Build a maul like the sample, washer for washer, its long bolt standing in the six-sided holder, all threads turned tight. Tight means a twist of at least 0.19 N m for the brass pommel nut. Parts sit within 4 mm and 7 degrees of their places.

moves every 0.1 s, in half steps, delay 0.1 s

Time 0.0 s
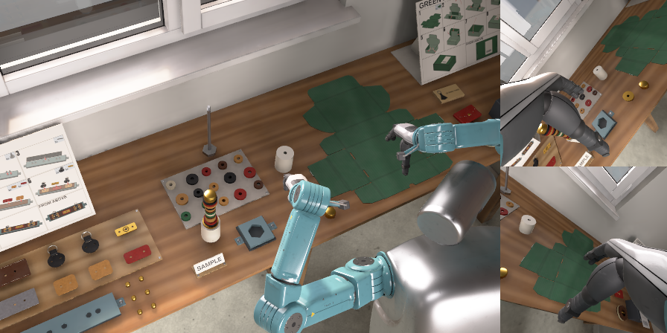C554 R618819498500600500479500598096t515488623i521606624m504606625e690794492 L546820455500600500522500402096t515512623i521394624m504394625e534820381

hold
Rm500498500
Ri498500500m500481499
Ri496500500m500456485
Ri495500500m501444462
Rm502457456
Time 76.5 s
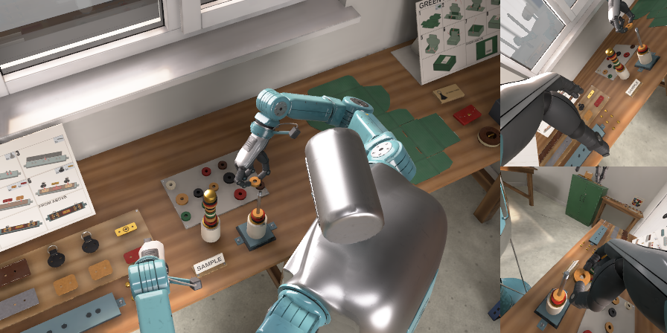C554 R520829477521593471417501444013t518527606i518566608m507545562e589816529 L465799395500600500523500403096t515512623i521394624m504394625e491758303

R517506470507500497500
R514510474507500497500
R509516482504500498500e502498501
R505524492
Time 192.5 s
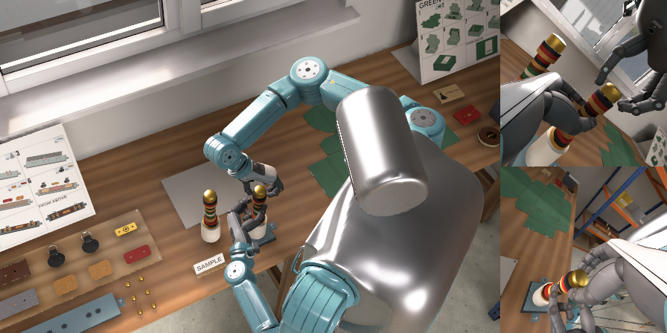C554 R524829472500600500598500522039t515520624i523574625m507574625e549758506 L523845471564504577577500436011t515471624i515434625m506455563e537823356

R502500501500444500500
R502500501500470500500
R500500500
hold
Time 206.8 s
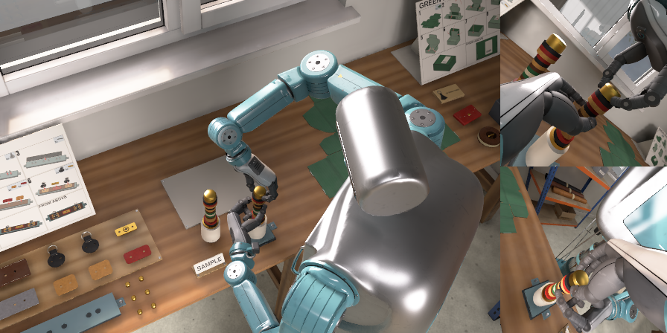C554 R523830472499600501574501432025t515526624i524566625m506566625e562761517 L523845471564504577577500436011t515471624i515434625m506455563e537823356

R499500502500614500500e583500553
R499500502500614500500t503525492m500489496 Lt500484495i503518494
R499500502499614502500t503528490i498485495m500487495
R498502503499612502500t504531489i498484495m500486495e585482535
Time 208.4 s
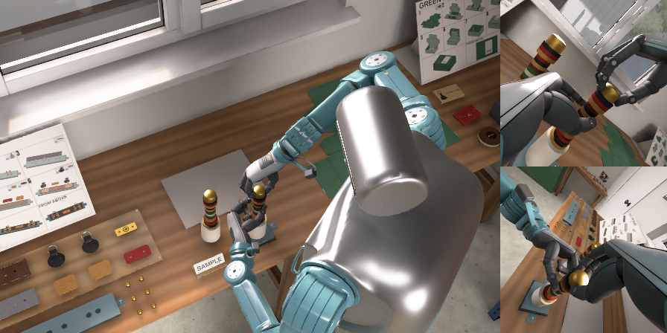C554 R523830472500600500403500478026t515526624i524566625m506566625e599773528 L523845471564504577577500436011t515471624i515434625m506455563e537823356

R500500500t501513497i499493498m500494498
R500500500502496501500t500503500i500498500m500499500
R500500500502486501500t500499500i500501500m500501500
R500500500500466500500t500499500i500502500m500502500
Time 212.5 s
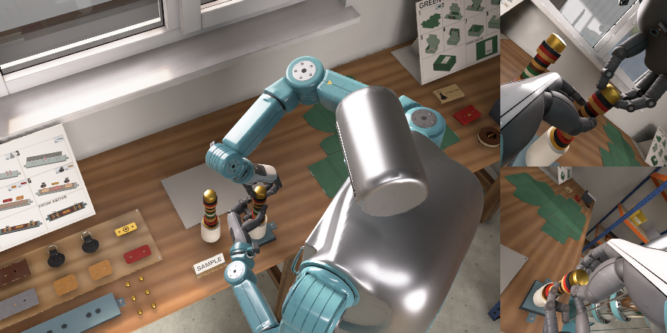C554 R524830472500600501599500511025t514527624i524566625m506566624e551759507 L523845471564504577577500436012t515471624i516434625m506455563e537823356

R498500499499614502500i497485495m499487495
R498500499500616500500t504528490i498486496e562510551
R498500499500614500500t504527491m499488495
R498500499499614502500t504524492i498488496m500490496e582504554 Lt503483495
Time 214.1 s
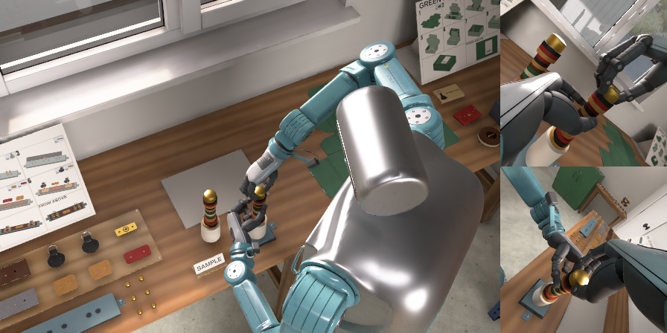C554 R524830472501600500407501462024t514527624i525566625m506566625e600771529 L523845471564504577577500436012t516471624i516434625m506455563e537823356

R497500501501524503500t504524492m500489496
Rt503517495i498490497m500493497
Rt502514496i499492498m500494498
hold
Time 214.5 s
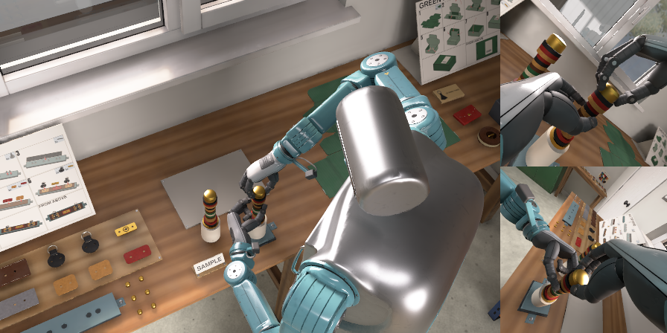C554 R523830472500600500403500478026t515526624i524567625m506566625e600773528 L523845471564504577577500436012t516471624i516434625m506455563e537823356

R499500502500498500500t501508498i499496499m500497499
R500500500500494500500t500501500i499500500m499500500
R500500500501482498500t500499500i500501500m500501500
R500502500501462498500i500502500m500502500
R500502500500442500500t500499500i500502500m500503500
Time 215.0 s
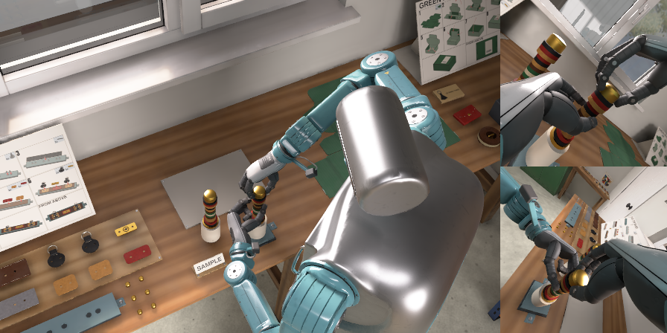C554 R523830472500600501405500468029t515524624i524568625m506567625e599771529 L523845471564504577577500436012t516471624i516434625m506455563e537823356

R500500500500426500500t500498500i500503500m500503500
R498498499500418500500t500494500i500505500m500505500
R497498498500416500500t500495500
R499500497498416499500t500497500m500503500
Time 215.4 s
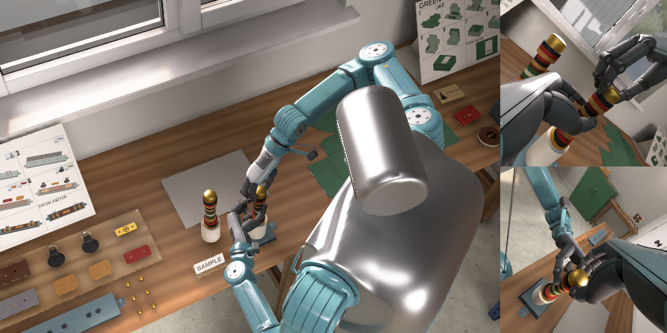C554 R523830472500600501434501424036t515521624i524572625m506571625e594764530 L523845471564504577577500436012t516471624i516434625m506455563e537823356

R502500497498410499500
R500498496500402500500e429504481
R500498496500398500500t500501500
R501500498501398498500
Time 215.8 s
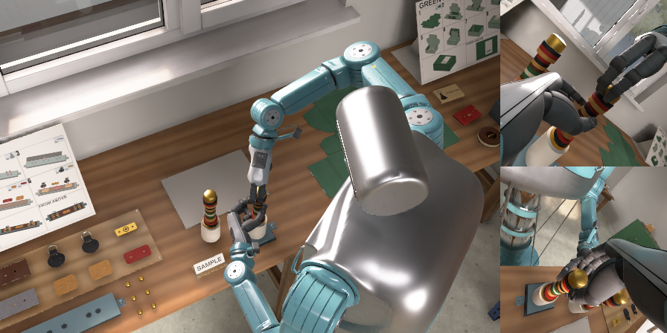C554 R523830472500600501495501400040t515519624i524574625m506573625e580765526 L523845471564504577577500436012t516471624i516434625m506455563e537823356

R501500498501398498500
R501500498500398500500e419496456
R501500498500400500500
R503500499503400499500e429482452
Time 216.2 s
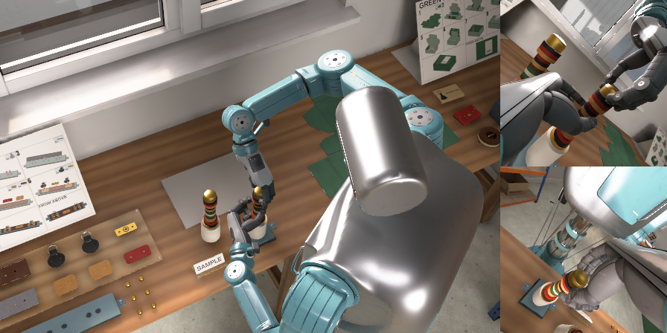C554 R523830472500600500564500423039t515520624i524574625m506573625e564766517 L523845471564504577577500436012t516471624i516434625m506455563e537823356

R503500499503398499500
R500500500500398500500e445480456
R500502500500400500500
R502500501502400501500e459466467
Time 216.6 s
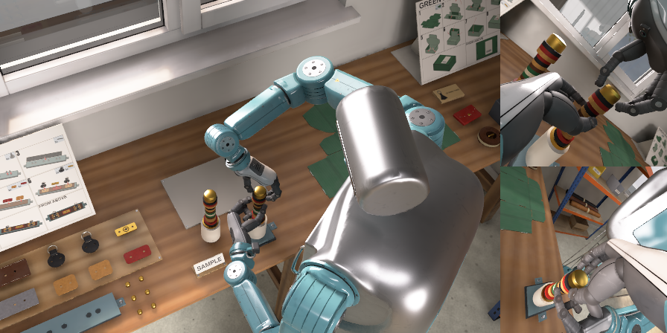C554 R524830472500600500599500486039t515520624i524574625m506573625e552762508 L523845471564504577577500436012t516471624i516434625m506455563e537823356

R502500501500412500500e466462471
R500500500501430498500
R500500500501458498500
R500500500500482500500
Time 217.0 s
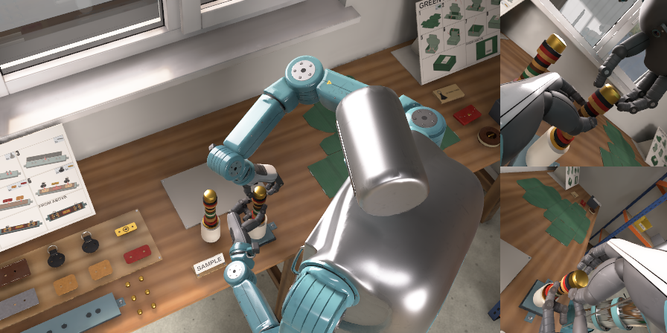C554 R524830472500600501590500544039t515520624i524574625m506573625e547756504 L523845471564504577577500436012t516471624i516434625m506455563e537823356

hold
hold
Rt500504500i500496500m500497500
Rt500509500i500490500m500491500
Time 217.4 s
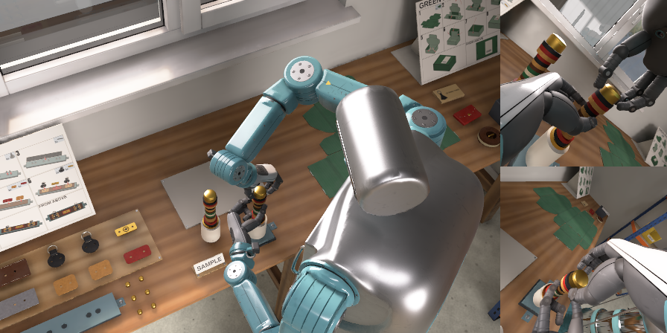C554 R524830472500600501588500547038t515521624i524573625m506573625e547756504 L523845471564504577577500436012t516471624i516434625m506455563e537823356

Rt500502500i500499500m500499500
Rt501511498i499495499m500495499
Rt502522494i498491497m500492497
Rt504532488i498484495m499485494
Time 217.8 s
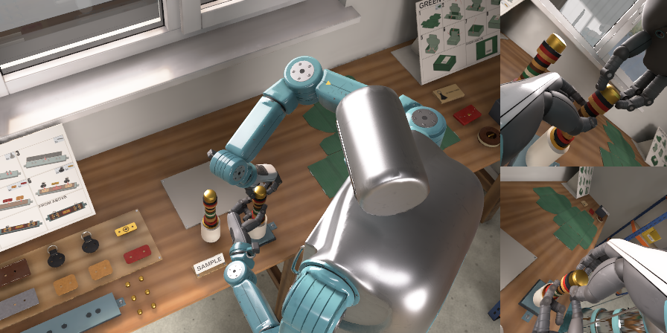C554 R524830472500600500588500547027t515526624i524569625m506568625e547756504 L523845471564504577577500436012t516471624i516434625m506455563e537823356

R502500501500510500500
R502500501500538500500t503531488i498483495m499486495
R500500500500558500500
R500500500500554500500t504530488
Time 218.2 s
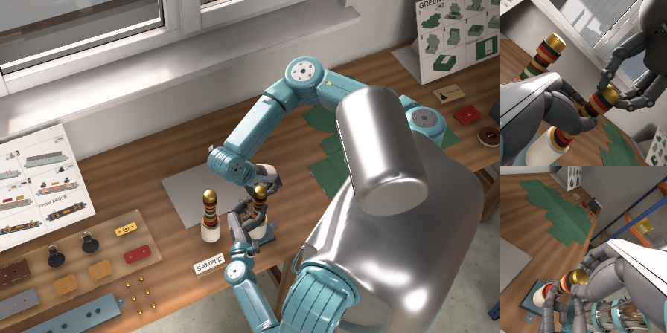C554 R524830472500600501597500526023t514528624i524567625m505566624e549758505 L523845471564504577577500436012t516471624i516434625m506455563e537823356

R501500498500544500500e512500515
R501500498500546500500
R500500500500554500500
R500500500499558502500
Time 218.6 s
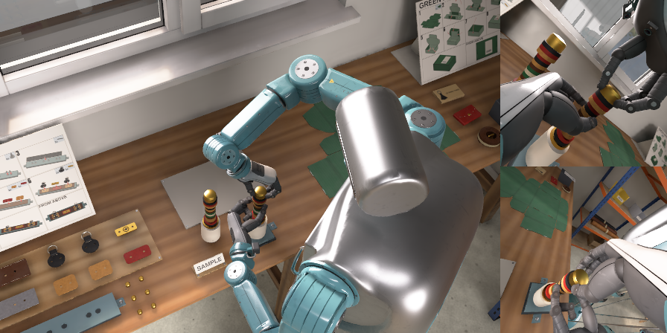C554 R524830472500600501600500490023t514528624i524567625m505566624e551759508 L523845471564504576577500436012t516472624i516434625m506455563e537823356

R500500500499558502500
R500500500500556500500
R498500499500556500500e529500525
R498500499500556500500
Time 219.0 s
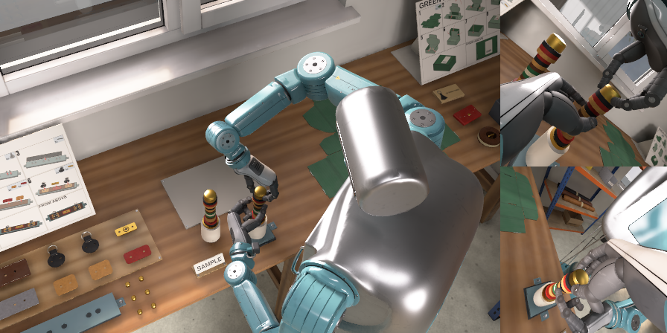C554 R523830472500600501587500450023t514528624i524567625m505566624e557761513 L523845471564504577577500436012t516472624i516434625m506455563e537823356

R500500500499558502500 Lt501483495
R500500500499558502500
R500500500499556502500
R498500499500556500500e541496526
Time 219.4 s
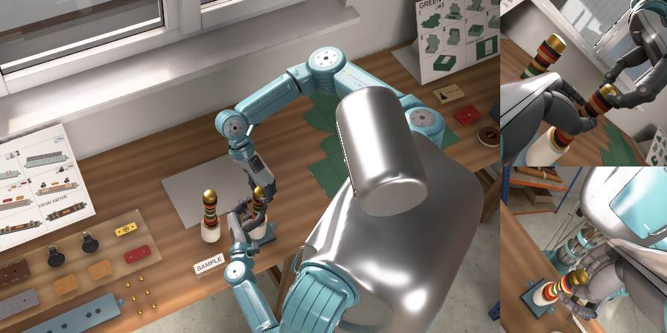C554 R523830472500600500559500419023t513528624i524567625m505566624e565762519 L523845471564504577577500436012t516472624i516434625m506455563e537823356

R498500499500558500500
R498500499500558500500t508530488i497484495
R500500500499558502500
R499500502499558502500t511530488m500486494
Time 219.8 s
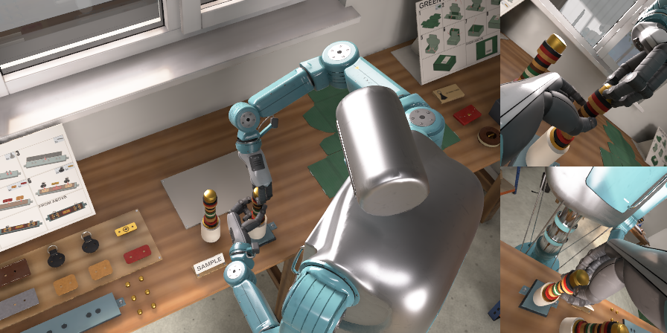C554 R523830472500600501527500404023t509529623i524566625m505566625e572761523 L523845471564504577577500436012t516472624i516434625m506455563e537823356

R497500501500552500500e542492520
R500500500500496500500t514530488 L500500500
hold
hold
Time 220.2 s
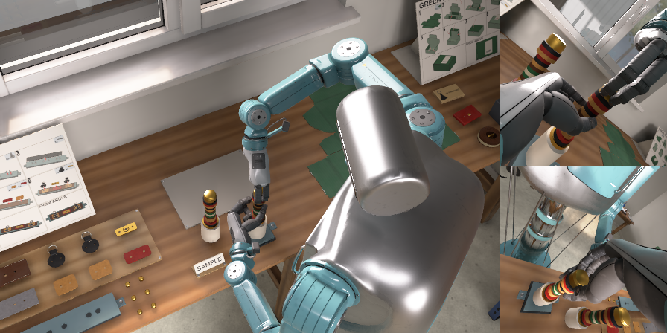C554 R523830472500600500513500401023t511529624i524566625m505566624e577761526 L523845471564504576577500436012t516472624i516434625m506455563e537823356

hold
Rt512531487i497484494
hold
hold
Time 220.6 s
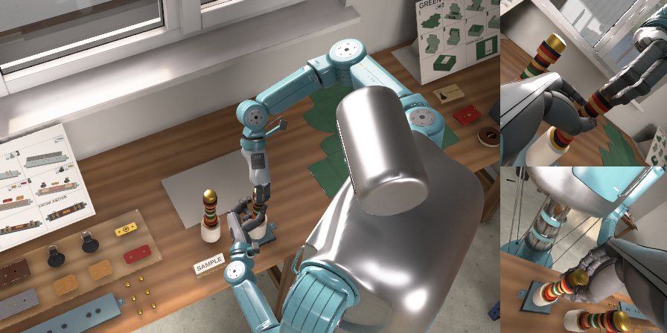C554 R523830472500600500514500401023t511529624i524567625m505566624e577761526 L523845471564504577577500436012t516472624i516434625m506455563e537823356

hold
Rt513531487i497483494
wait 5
Rt514531487
Rt509520494i497489497m500492497 Lt501489497i501510497
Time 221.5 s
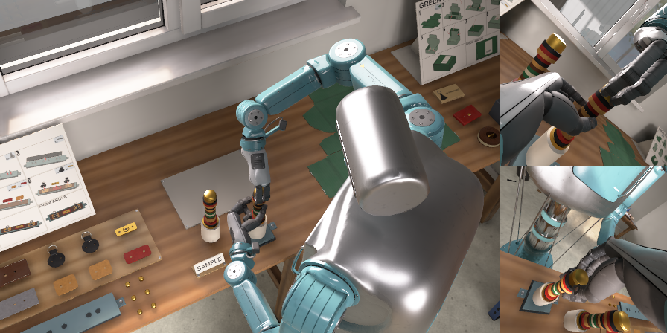C554 R523830472500600500514500401024t512528624i524567625m505566625e577761525 L523845471564504577577500436013t515472624i515434625m506455563e537823356

Rt501503500i499498500m500498500 Lt500498500i500502500
Rt500499500i500501500m500501500 Lt500501500i500499500
Rt500499500i500502500m500502500 Lt500501500i500498500
Rt501499500i500502500m500502500 Lt500502500i500498500
Rt501499500i500503500m500503500 Lt500502500i500498500
Rt502492500i500507500m500508500 Lt500508500i500493500m500501503
Rt503490499i500507500 Lt500509500i500492500m500501507
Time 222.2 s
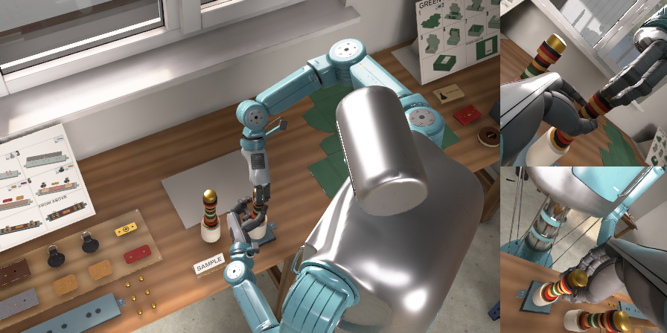C554 R523830472500600500513500401030t512525624i524570625m505569625e577761526 L523845471564504577577500436017t515475624i515431625m506455563e537823356

Rt503491500m501506500 Li500493500m500501508
Rt502497500 Lm500500506
Lm500500505
Ri499500500
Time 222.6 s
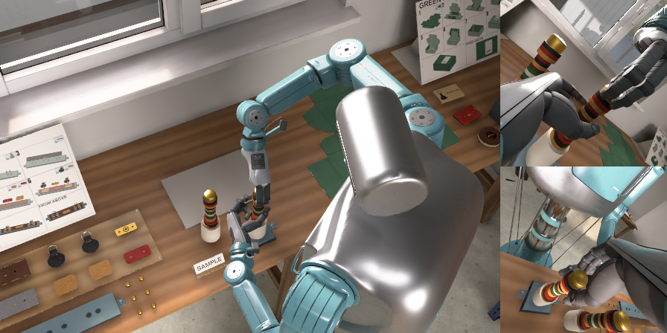C554 R523830472500600500513500401046t515516624i524576625m506576625e577761526 L523845471564504577577500436028t515483624i515423625m506457571e537823356

R500494500
R500480500t500501500 Lm500500501
R500464500 L496500495
R502446501 L484498480
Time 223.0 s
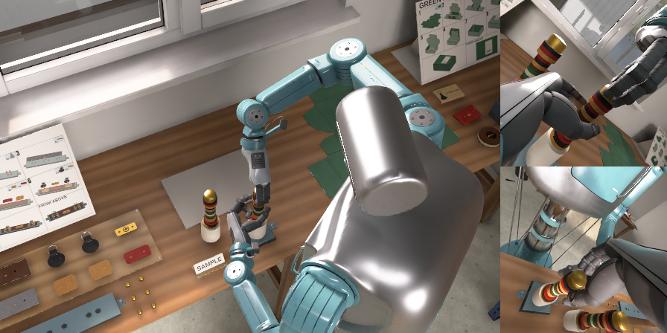C554 R523827472500600500513500401045t515517624i524576625m506576625e577760526 L523845471564504577577500436029t515484624i515423625m506457574e537823356

R507440507 L480498461
R523446524 L486498439
R541460543 L499498423
R555474559e567480521 L514498411
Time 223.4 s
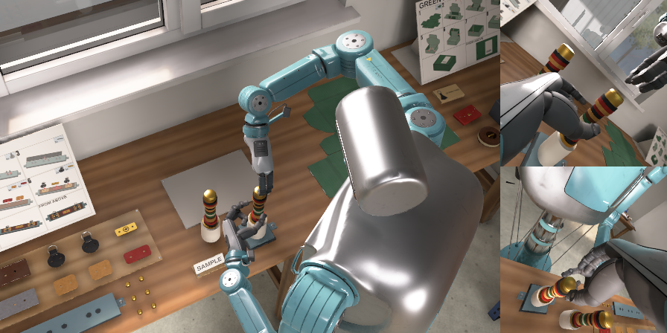C554 R527816475500600500513500401044t515517624i523576625m506576625e584755529 L520844461564504577577500436029t515484624i515423625m506457574e537822346

R561488565e574484518 L519498415
R557494563 L517498435
R548494552 L510498461
R533496538 L505500484
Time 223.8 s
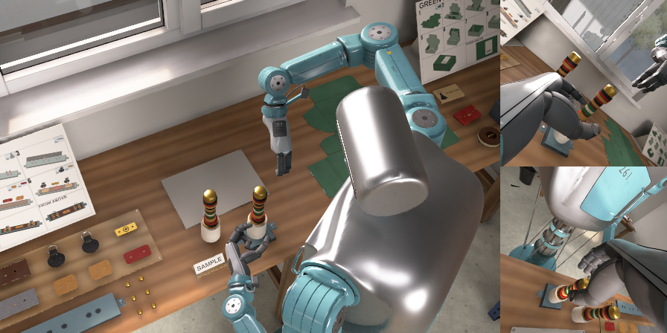C554 R537813487499600500513500401044t515517624i523576625m506576625e596753532 L523844447564504577577500436029t515484624i515423625m506457574e542820335

R519498522
R508498510
hold
R500500500 L500500500
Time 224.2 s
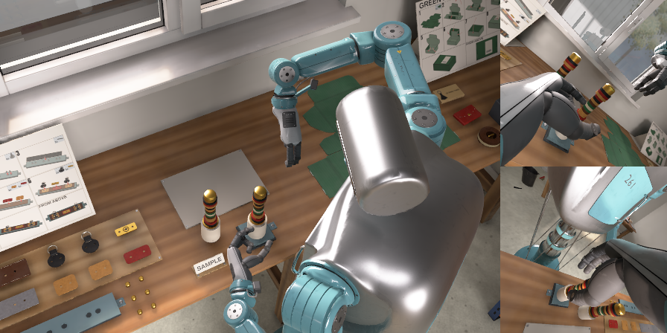C554 R542813492500600500513500401044t515517624i523576625m506576625e602752533 L524844445564504577577500436029t515484624i515423625m506457574e543820333

hold
hold
hold
hold
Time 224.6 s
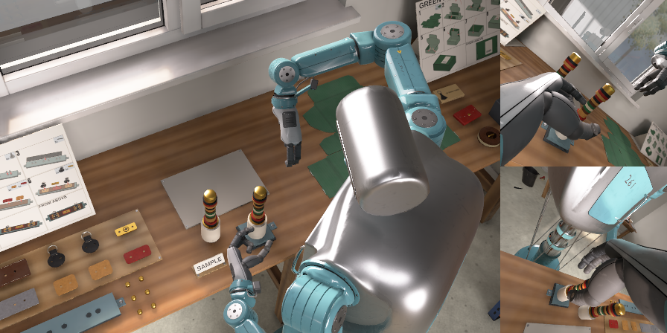C554 R542813492500600500513500401044t515517624i523576625m506576625e602752533 L524844445564504577577500436029t515484624i515423625m506457574e543820333

hold
hold
hold
hold
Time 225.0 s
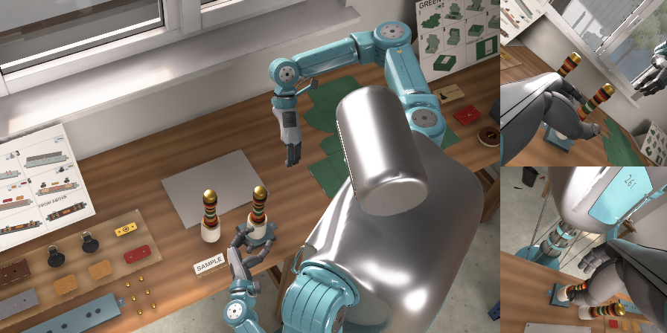C554 R542813492500600500513500401044t515517624i523576625m506576625e602752533 L524844445564504577577500436029t515484624i515423625m506457574e543820333

done
